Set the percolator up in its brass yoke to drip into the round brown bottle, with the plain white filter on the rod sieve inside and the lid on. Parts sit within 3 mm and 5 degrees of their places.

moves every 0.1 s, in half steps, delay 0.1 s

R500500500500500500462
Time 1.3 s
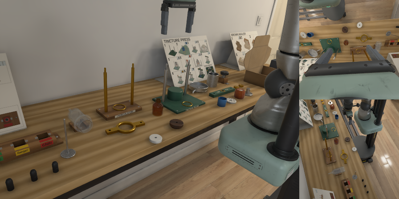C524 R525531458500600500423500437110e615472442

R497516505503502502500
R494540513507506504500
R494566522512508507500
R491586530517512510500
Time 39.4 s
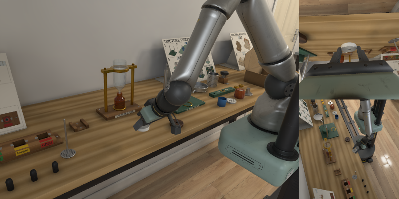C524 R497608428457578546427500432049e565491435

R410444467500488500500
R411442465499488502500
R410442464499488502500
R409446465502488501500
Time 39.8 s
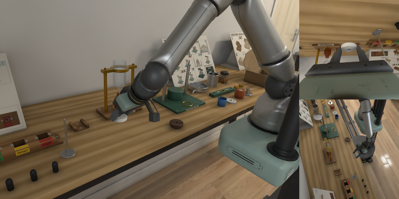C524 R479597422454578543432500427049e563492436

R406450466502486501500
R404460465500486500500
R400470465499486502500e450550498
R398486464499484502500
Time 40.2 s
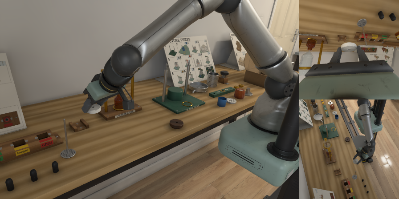C524 R456585413450578538440501420049e556499435

R404500470501486503500
R432518477501490503500
R462528489502494501500
R486522496500496500500
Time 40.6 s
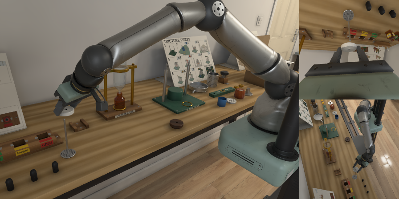C524 R438587408447578533447500415049e544512432

R497510498499498502500
R500502500
hold
hold
R502508501
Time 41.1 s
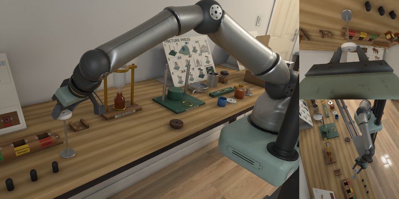C524 R437589407446578533448500414049e543514432

R502516501
R501520498
R501522498
R500530500
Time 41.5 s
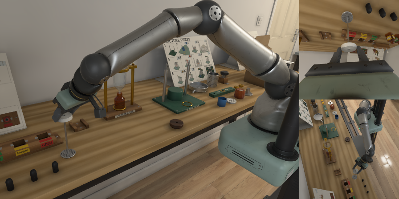C524 R438592407446578533448500414049e542515431

R499542502
R500556500
R500566500
R500568500
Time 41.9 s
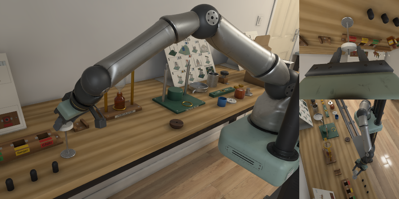C524 R437601407446578533448500414049e540519430

R501566498e483532497
R500558500
R499550502
R500540500
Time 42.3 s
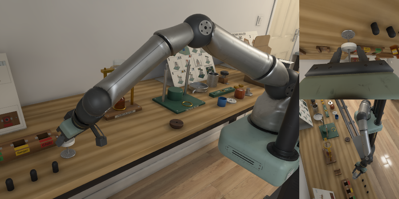C524 R437615407446578533448500414049e537525429

R500532500
R500526500
R500522500
R502512501
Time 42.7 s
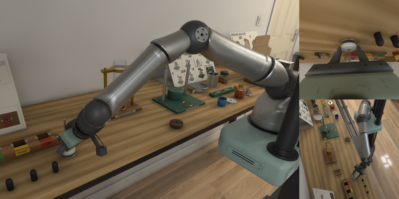C524 R437623407446578533448500414049e535530428

R501506498
R501502498
hold
hold
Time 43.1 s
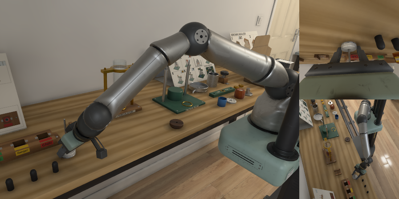C524 R437624407446577533448500414049e535530427

R500502500500500500516
hold
hold
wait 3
R508476495
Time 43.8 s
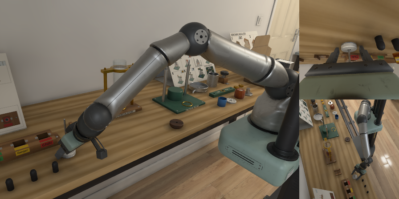C524 R438625407446577533448500414065e535531427

R518450490499500497497
R529428483495500492500
R537420478492500486497
R537408478490500482497e523450531
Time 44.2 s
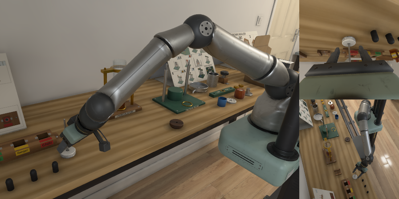C524 R441615405448579531449500414062e538523428

R527404483488500481497e519462535
R500406500488500481497
R478416513490500482497
R467442520492500486497
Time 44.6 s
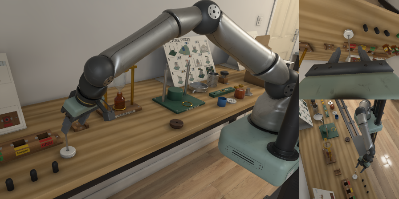C524 R447597401457587525449500414056e542515435

R469470521496500491497
R478488513499500497497
R490496505500500500497
R497498501500500500497
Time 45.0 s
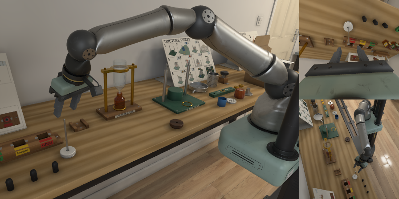C524 R440586405465591521449500414050e539519436

R500500500500500500497
R500500500500500500497
R500500500500500500497
R500502500500500500497
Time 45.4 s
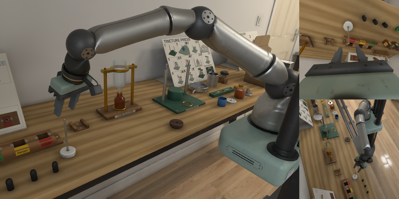C524 R440586406465591521449500414044e539520436

R500500500500500500497
R500500500500500500497
R500500500500500500497
R500500500500500500497
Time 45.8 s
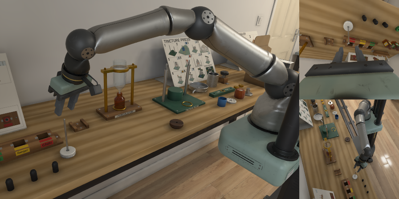C524 R440586406465591521449500414038e539520436

R499508502500500500494
R496526502
R492540505
R491544504499502502500
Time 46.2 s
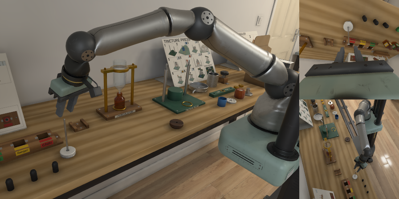C524 R439589406465591521449500414030e539521436

R492540505
R495530504
R496520502
R497512501
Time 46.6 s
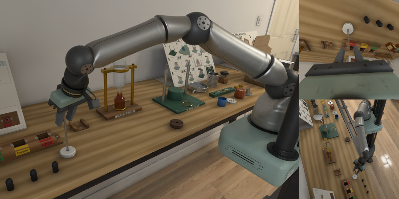C524 R438597407465591521448499414030e537524436

hold
hold
R500498500500500500470
hold
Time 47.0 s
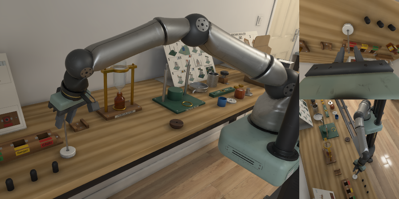C524 R437599407465591521448499414030e536525435

R500500500
hold
hold
hold
R501474503
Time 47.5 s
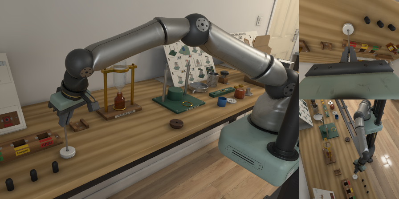C524 R437598407465591521448500414005e536525435

R505448510e508478510
R516428531e522458530
R527424552e533442546
R535420566
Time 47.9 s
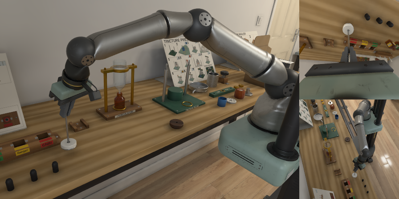C524 R439589410465591521448500414005e539520438

R536422568
R536422571
R536422571
R536422571
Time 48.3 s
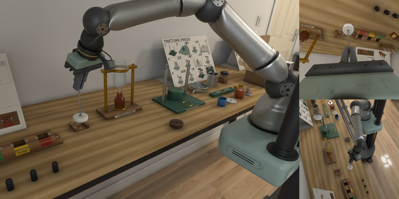C524 R446574423465591521448499414005e549506449

R535422570
R536422568
R537422570501500498500e549466535
R536422571e547470531
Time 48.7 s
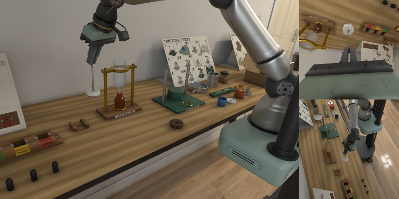C524 R455555440465591521448499414005e561495457

R534424575
R534430579
R532440585
R530452593
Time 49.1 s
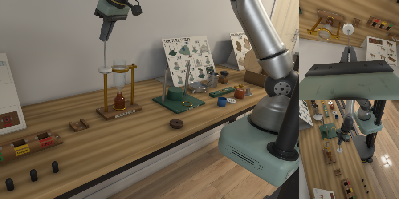C524 R462540454465591521448500414005e572489463

R529466599
R524484603
R517498599498500499500
R510516572
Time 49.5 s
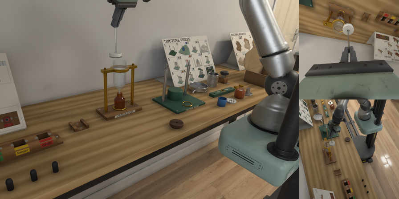C524 R469531475465591521448500414005e579486468

R506528541e507504523
R502520515e505502515
R501508505e501502505
R500502500
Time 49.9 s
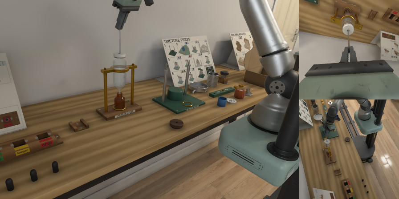C524 R471534489466592520449500414005e581487474

hold
hold
hold
R500510500
R500520500
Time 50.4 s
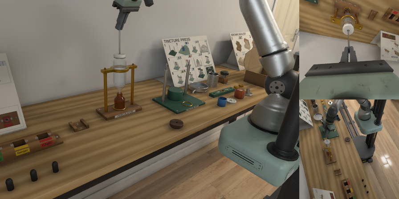C524 R471535489466592520448500414005e581487474

R502528501
R502530501
R501540498
R499550497
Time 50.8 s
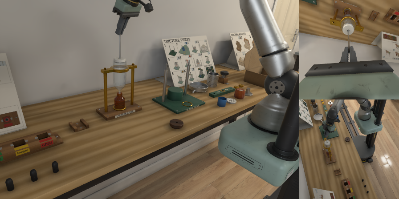C524 R471540489466592520448500414005e581487474

R500558500
R500560500
R500556500
R501548498
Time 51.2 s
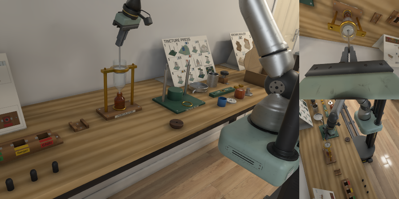C524 R471553489466592520448500414005e581488475

R503538499
R500528500
R500522500
R500518500
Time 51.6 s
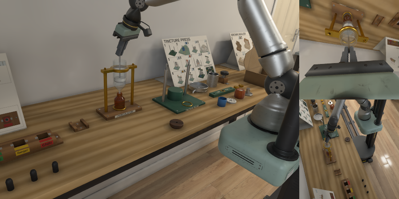C524 R471562489466592520448500414005e580489476

R500512500
R500506500
hold
hold
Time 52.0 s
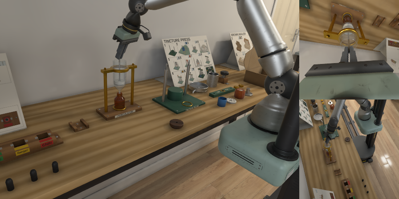C524 R471564489466592520448500414005e579490476

hold
R500502500501500498519
hold
hold
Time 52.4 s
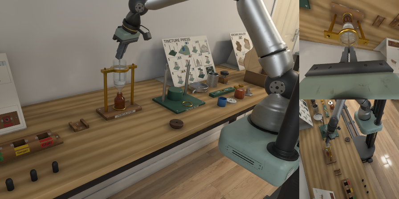C524 R471564489466592521449500414005e579490476

R502502501500500500500
hold
hold
hold
hold
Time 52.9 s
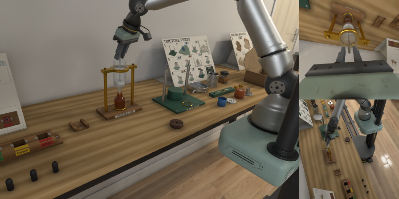C524 R471565489466592521449500414024e579490476

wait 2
R504476498e509496501
R513456494500500500540e519486495
R539468482500506500540e535474481
R563496470498514499540
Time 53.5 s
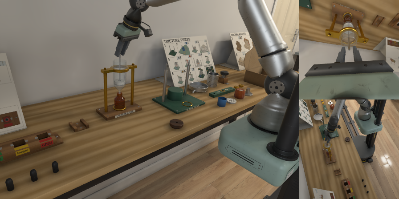C524 R472560488466592521448500414028e581488476

R577526465497518498521
R582548466496520495500
R582562466496520495500
R580568464496518495500
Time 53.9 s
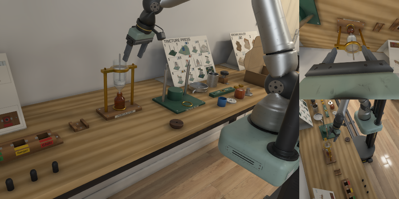C524 R486563482469592523440499420080e591481468

R577570465496518495500
R574574468496518495500
R573574469498518496500
R574574468497516498500
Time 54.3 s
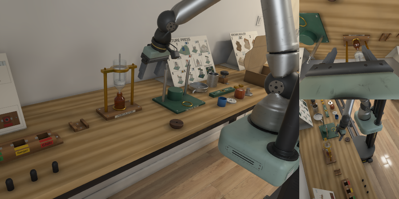C524 R503578474475594524429499430080e596477460

R574574468495516497500
R573574469496518495500
R567570471498516496500
R562562472498514496500
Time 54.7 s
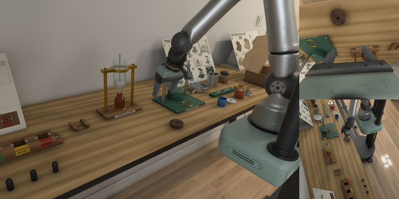C524 R521596467481595524419499441080e596477457

R554552477497512498500
R544544482497510498500e482506506
R532532486498508499500
R521522489499506497500
